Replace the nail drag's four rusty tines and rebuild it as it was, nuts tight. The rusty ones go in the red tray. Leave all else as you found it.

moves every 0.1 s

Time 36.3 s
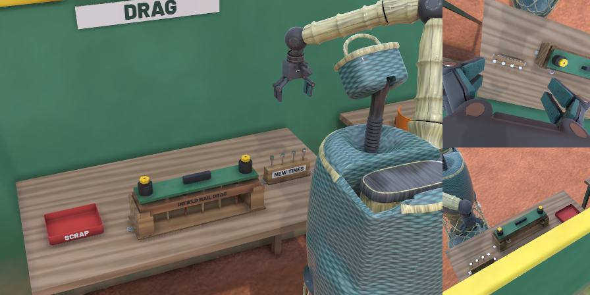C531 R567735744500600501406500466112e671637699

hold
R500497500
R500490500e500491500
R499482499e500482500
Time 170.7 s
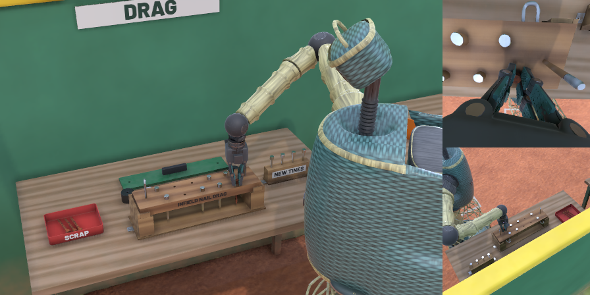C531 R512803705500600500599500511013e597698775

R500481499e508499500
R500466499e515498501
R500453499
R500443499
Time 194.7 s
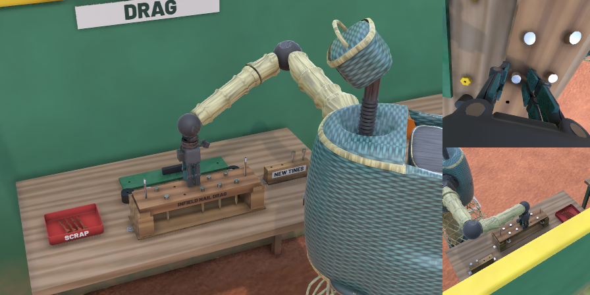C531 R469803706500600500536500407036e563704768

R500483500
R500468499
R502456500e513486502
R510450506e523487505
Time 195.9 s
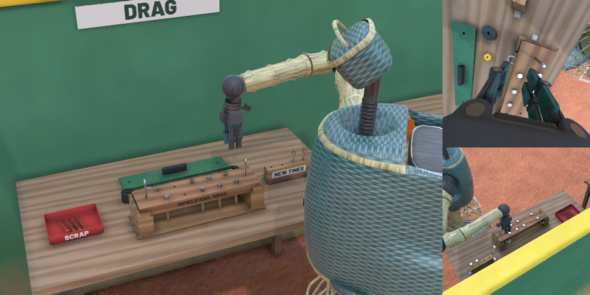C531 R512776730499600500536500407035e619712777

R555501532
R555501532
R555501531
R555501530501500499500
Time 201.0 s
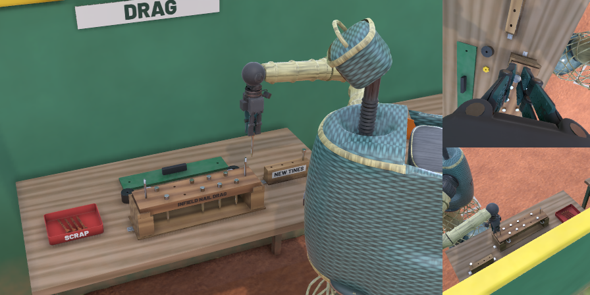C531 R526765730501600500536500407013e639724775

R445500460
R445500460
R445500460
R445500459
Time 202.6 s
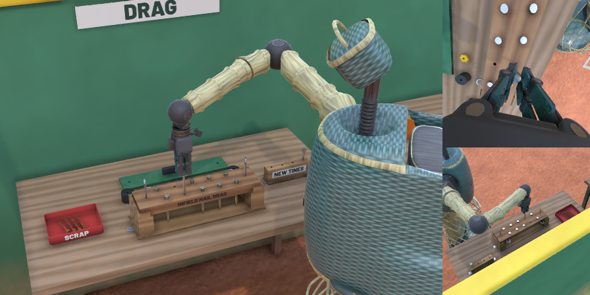C531 R463780686500600500536500407013e553701763

hold
hold
R500507500
R500516499
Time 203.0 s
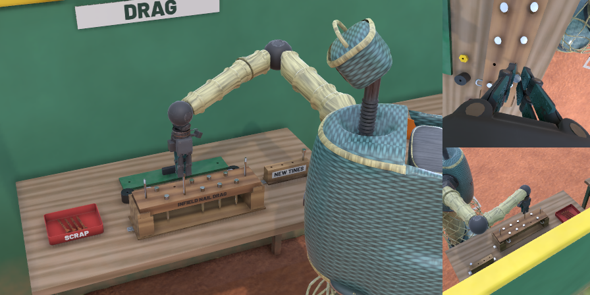C531 R463782686500600500536500407013e553701763

R500528499e495513500
R500537499e494517500
R500538500e493517499
R500531500e494514499
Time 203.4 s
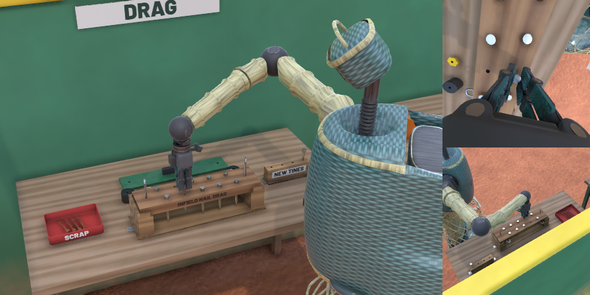C531 R463798687500600500536500407013e550708763

R500521499e497510500
R501514499500500500522
R500507499
hold
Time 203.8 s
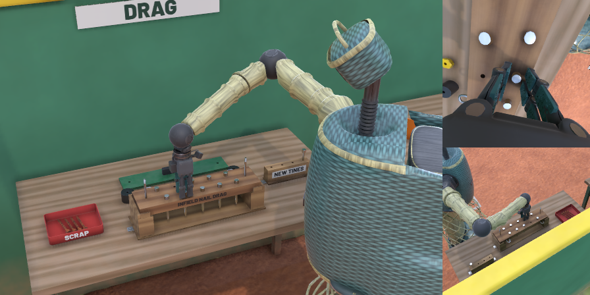C531 R463803686500600500536500407035e549711762

hold
hold
hold
R500492500
R500483500
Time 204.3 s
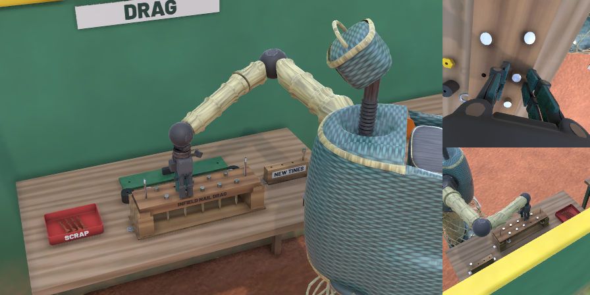C531 R463801687500600500536500407035e549710762

R500469499e505489501
R502457500e509484502
R510450507e519481506
R521452515e532483512
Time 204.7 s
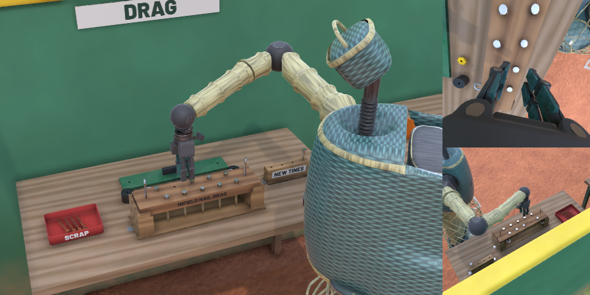C531 R466782689500600500536500407035e554703764

R536468525e546493518
R547487532e557504522
R552497536e564511522
R553500536e566516519
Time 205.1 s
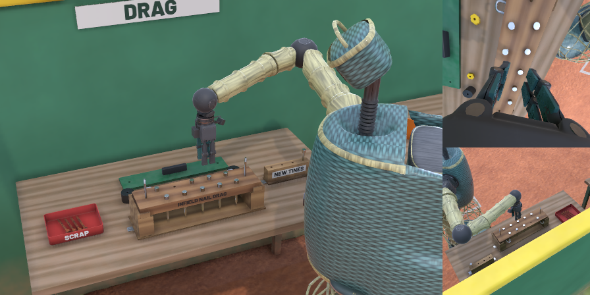C531 R487776702499600500536500407035e578703773

R553501535
R553500535
R553500536
R553501536
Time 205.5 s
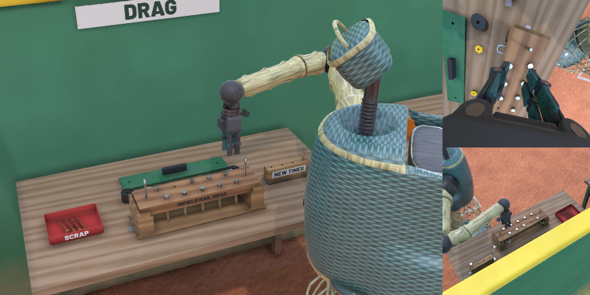C531 R510776718499600499536500407035e610712778

R553501536
R553500536
R552500535
R552500535
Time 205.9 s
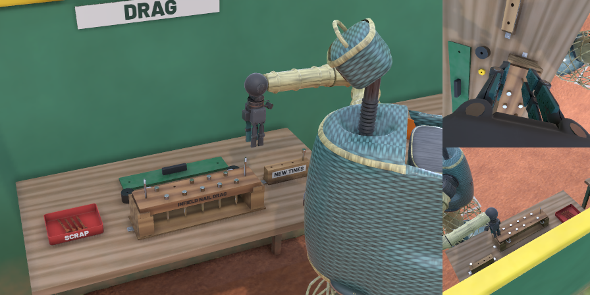C531 R533776734499600499536499407035e643727774

R552501535e567535478
R553501536501500500500
R553500536
R552500536
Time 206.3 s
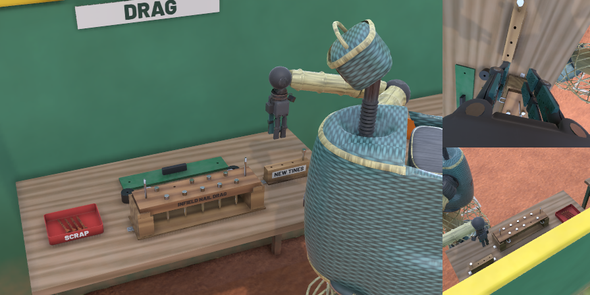C531 R557776749499600499536500407035e671743762

R552501536
R552504536
R550514534
R545525530e537518464
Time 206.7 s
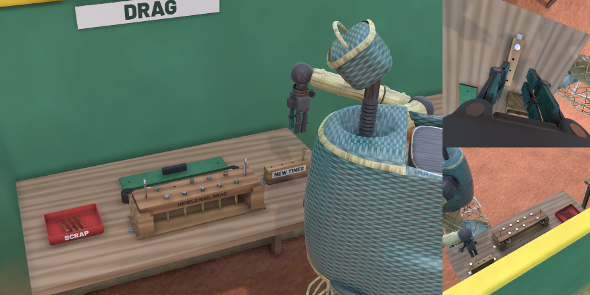C531 R579780764499600499536500407035e691753746

R532538522e527514471
R519546513
R508537506e512494490
R503521501e508484497
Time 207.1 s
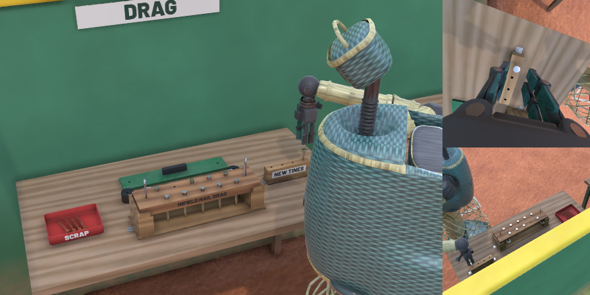C531 R586796769500600500536500407035e700756737

R501510499e504486500
R500505499
hold
hold
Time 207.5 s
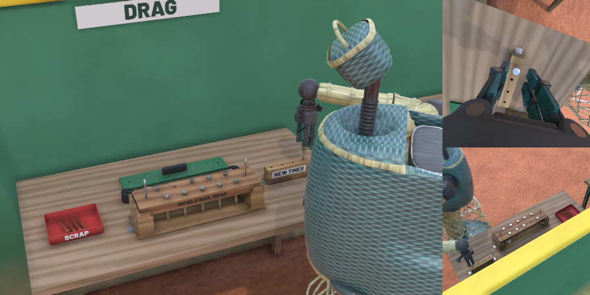C531 R586798769500600500536500407035e701753737

hold
R500509499
R501518499
R501519500
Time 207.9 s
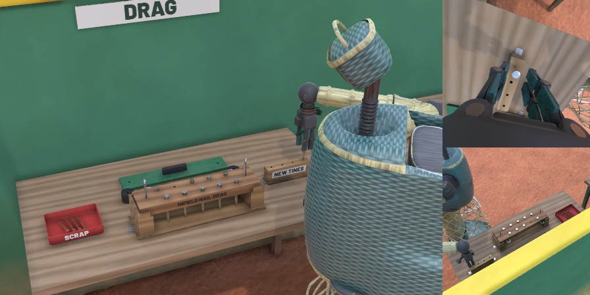C531 R587804769500600500536500407035e702752737

R500515500
R500509500
R500505499
hold
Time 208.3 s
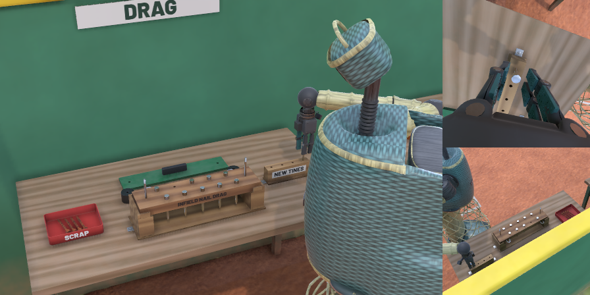C531 R587808769500600500536500407035e702752736

hold
R500499500500500500465
hold
hold
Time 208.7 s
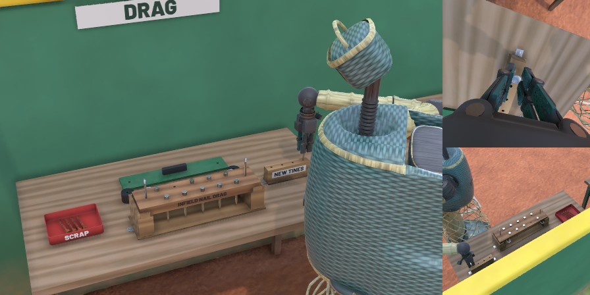C531 R587807769500600500536500407013e702752736

hold
hold
hold
R500492499e498503500
R500481499e499502500
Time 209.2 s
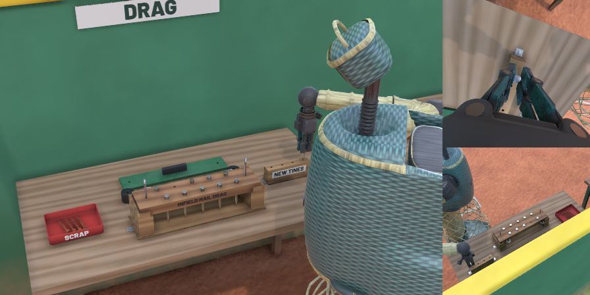C531 R587806769500600500536500407013e702753736

R500465499e498500502
R499451500e495497506
R499441500e493496509
R497438498e489495513
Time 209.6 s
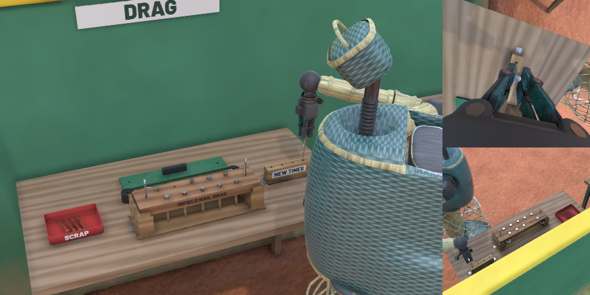C531 R587786769499600500536500407013e700752738

R487442492e478491522
R474449486
R457468478
R445487471
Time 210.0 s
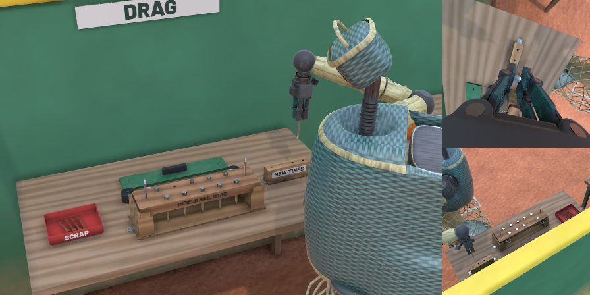C531 R576766764500600500536500407013e688747750

R441498468
R441500467
R441500467
R440500467
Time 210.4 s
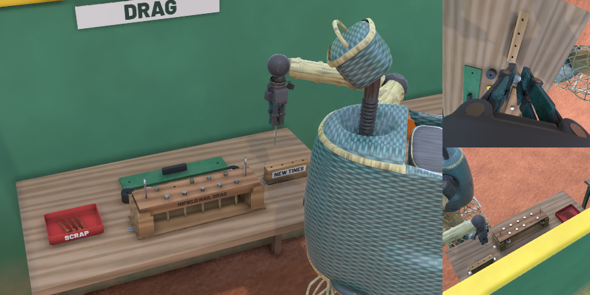C531 R550765750501600500536500407013e665735766

R440500467
R440500467
R441500467
R441500467
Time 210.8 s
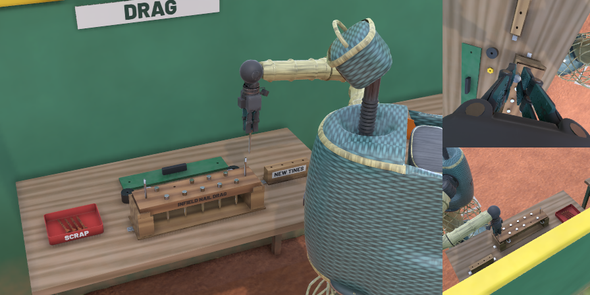C531 R524765737501600500536500407013e635723776

R440499467
R440500467
R440500467e428480498
R441500468e430485494
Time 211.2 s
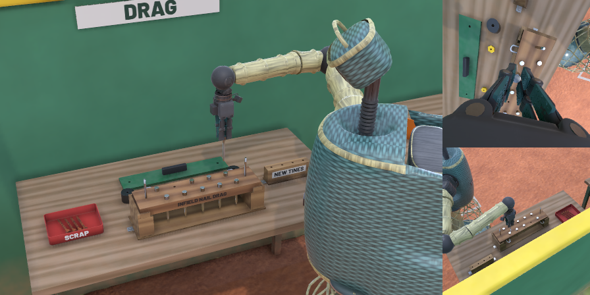C531 R497765723501600500536500407013e603712778

R440500467
R440500467
R441500467
R442502468e437492479
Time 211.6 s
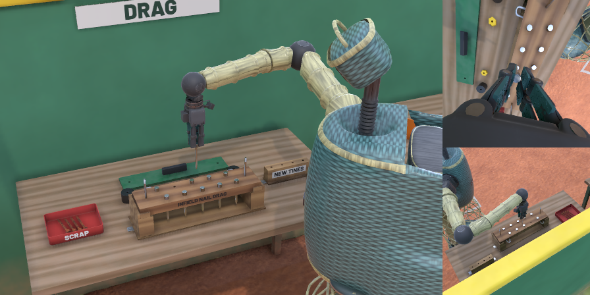C531 R471765709501600500536500407013e573705772

R447510471e444499479
R456520476e454504481
R475526487e473508489
R493527496e492511498
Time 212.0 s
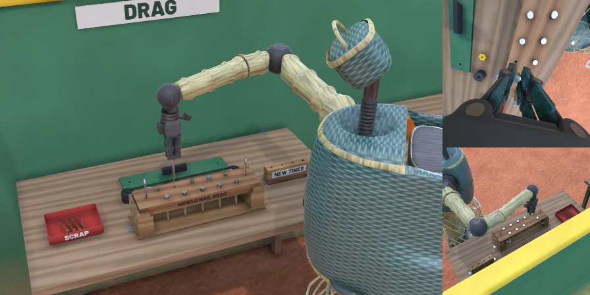C531 R453772700501600500536500407013e553706764

R501523500
R501516500
R499508499
R499503499
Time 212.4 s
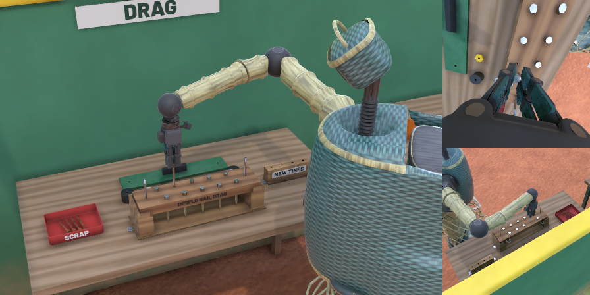C531 R453780700500600500536500407013e553709764

hold
hold
hold
R500499499
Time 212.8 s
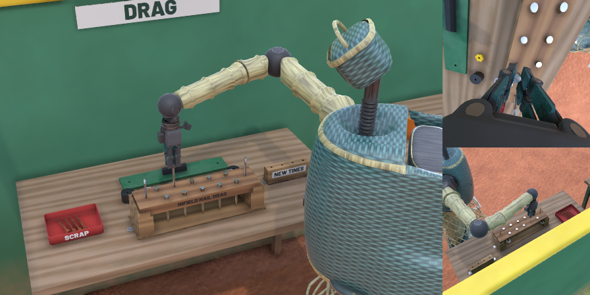C531 R453780700500600500536500407013e553709764

R500503499
R500510499
R500522499e497512500
R500534500
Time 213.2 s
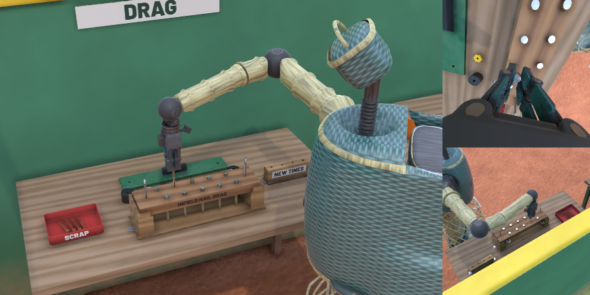C531 R453785699500600500536500407013e552711764

R500539500
R500534499e497514500
R501526499e498512500
R500518500e497509499
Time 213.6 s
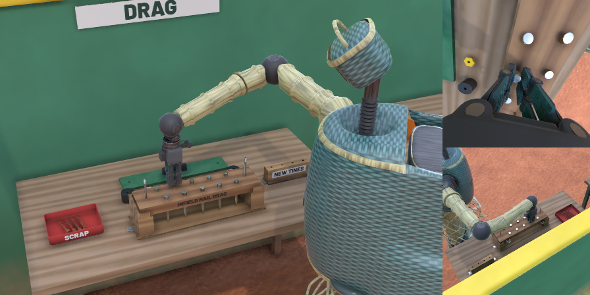C531 R453800700500600500536500407013e551717764

R500510499500500500522
R500503499
hold
hold
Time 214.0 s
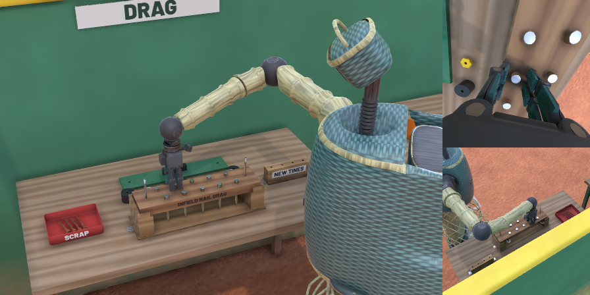C531 R453803699500600500536500407035e550719764

hold
hold
R500492500
R500483500
R500469500
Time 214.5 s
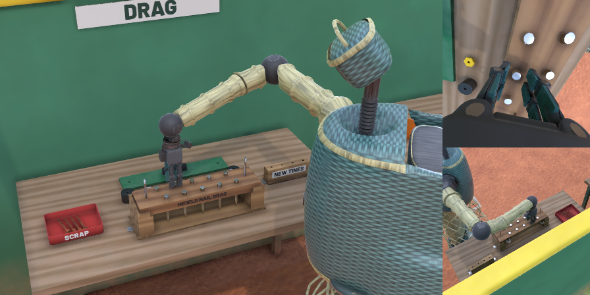C531 R453798700500600500536500407035e551717764

R500457501e507484502
R499450511e510484503
R498453523500500499514e514485505
R496468541e518490507
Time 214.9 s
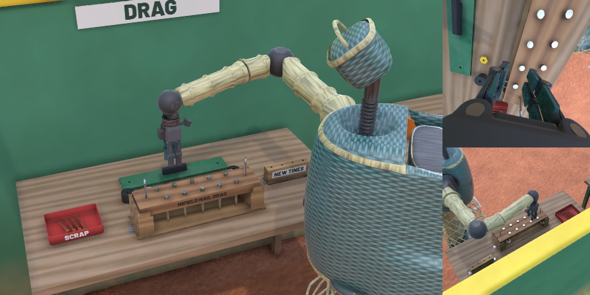C531 R452778707500600500536500407045e555710766

R495487555e521498509
R495497561e520504509
R494500561e518505508
R494501561e514504506
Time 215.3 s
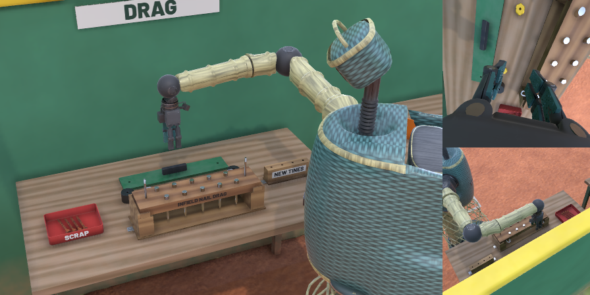C531 R450776734500600499536499407049e564710769

R495502560e512505505
R495507559e509507504
R495516557e503507502
R495530549e501510501
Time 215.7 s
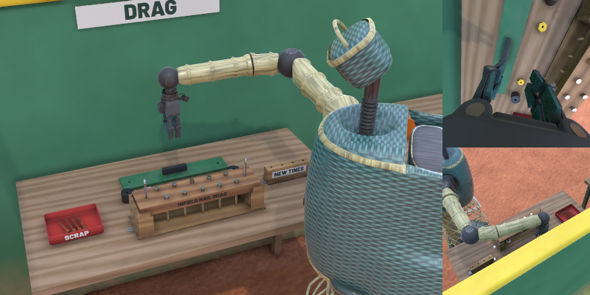C531 R448781760501600499536499407049e567713771

R496544537e499518501
R497554522e497521500
R499559510501500501500e494520499
R500559503e494523499
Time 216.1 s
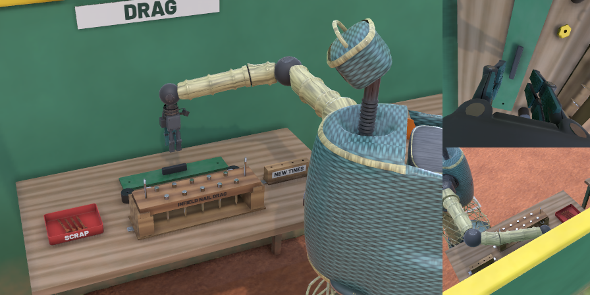C531 R448805769500600500536499407049e565721771

R500552500
R500538498
R500522498
R500509498
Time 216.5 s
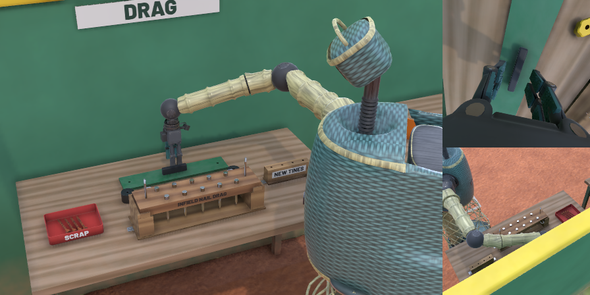C531 R448819769500600500536500407049e563727770

R501504498
hold
hold
hold
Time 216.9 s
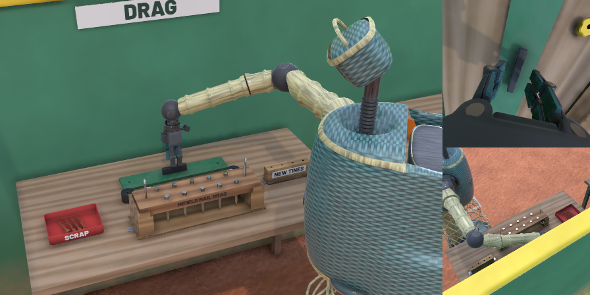C531 R448820769500600500536500407049e563728770

R500507499
R500514500
R500521500
R500523500
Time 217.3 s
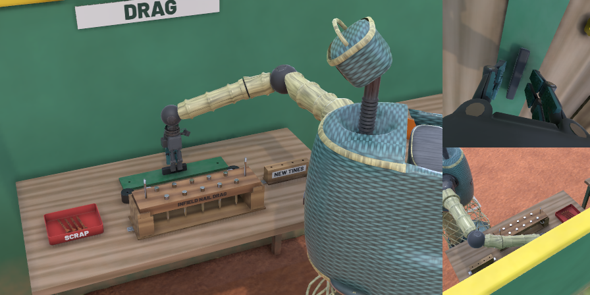C531 R448827769500600500536500407049e561729769

R501519499
R500512499e499507499
R500506500e501508500
R500503500e501504500
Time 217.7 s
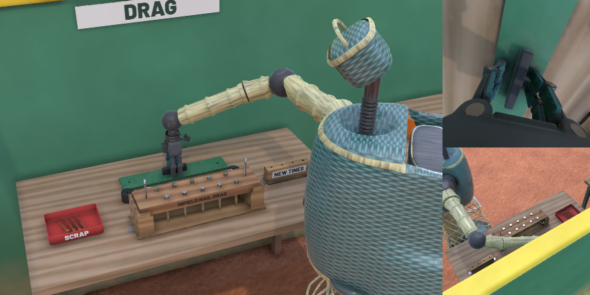C531 R448832770500600500536500407049e560733769

hold
hold
hold
R500500499500499500460
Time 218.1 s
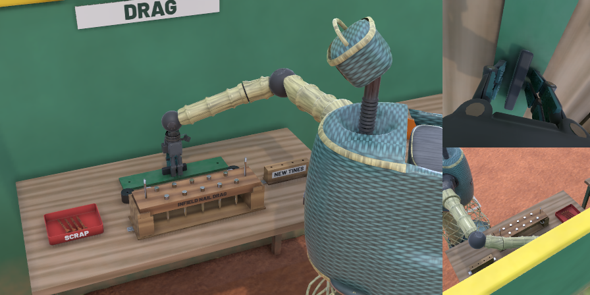C531 R448832769500600500536500407049e560733769

R500500499500500500460
R500500499500500500460
R500500499500500500473
hold
hold
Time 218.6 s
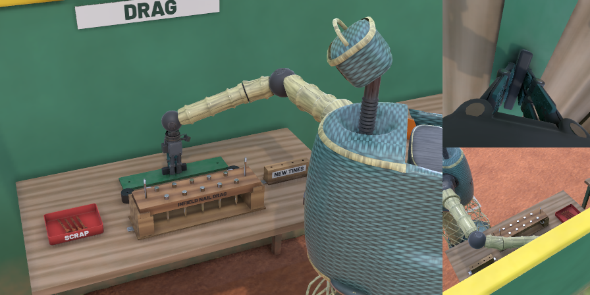C531 R448832769500600500536500407017e560733769

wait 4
R500492499
R500480500
R500460500
R500443499e510479505
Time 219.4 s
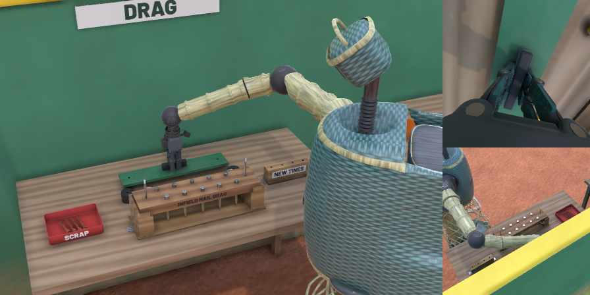C531 R448824770500600500536500407017e562729769

R500434498e509478504
R500432498e508476503
R500432497e507476502
R502433493e508478502
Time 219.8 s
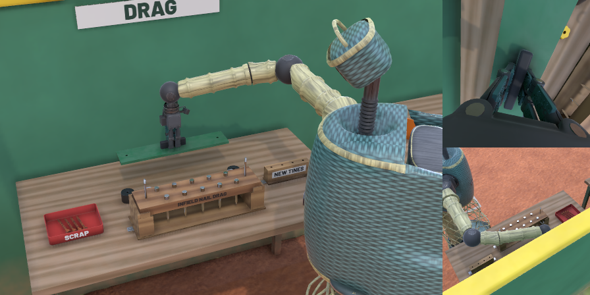C531 R448796769500600500536500407017e566718771

R507439481e509479502
R511447469e510481502
R516463458e510487502
R519476452e512493503
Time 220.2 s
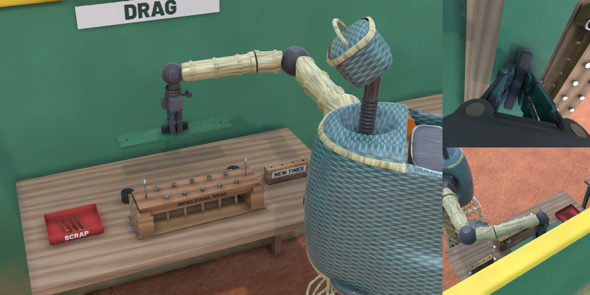C531 R453774757499600501536501407017e572711772

R520488448
R520494447
R521497446
R522498445499500499500e500500500
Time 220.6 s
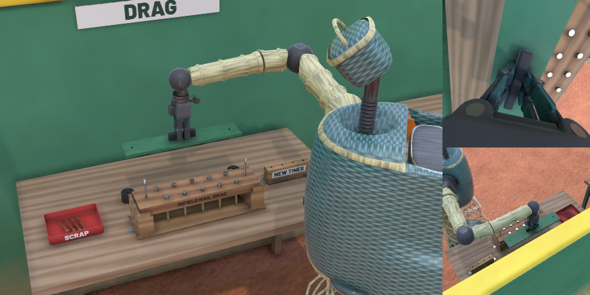C531 R461772734499600501536501407017e575708773

R522498445e497500499
R521499446e495497498
R520498447e492497497
R519498450e491497497
